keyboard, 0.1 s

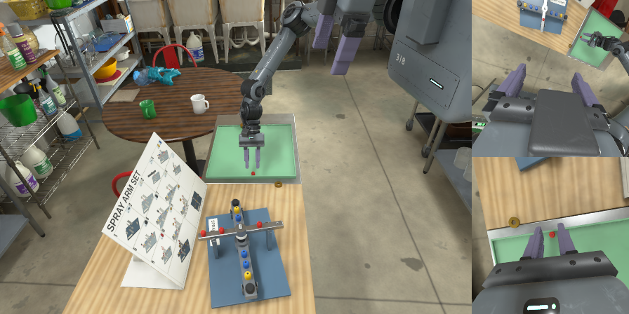R 0 772 901, -4 87 -50, -100 0 8, 30. L 163 233 586, -17 98 11, -13 -13 98, 94. Base. Camera 1687, -5 63 78, 100 8 0

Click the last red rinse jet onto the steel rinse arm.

R> f9 w1
